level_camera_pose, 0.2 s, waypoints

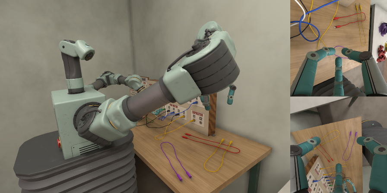R 246 180 582, 6 100 -2, -98 7 18, 96, tips 0 -56 147, 48 28 146, -48 28 146. L 61 334 954, 57 78 -26, 71 -63 -32, 19, tips 0 17 147, 15 -9 147, -15 -9 146. Base. Camera 1330, -1 24 97, 100 6 0
R561545396506600498402507518096t500500500i500500500m500500500 L515584489557578474571437468019t500500500i500500500m500500500 B500500500

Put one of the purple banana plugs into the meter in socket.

Rt500499500m500501500 L520588471552578465565437458019i500500501m500500501
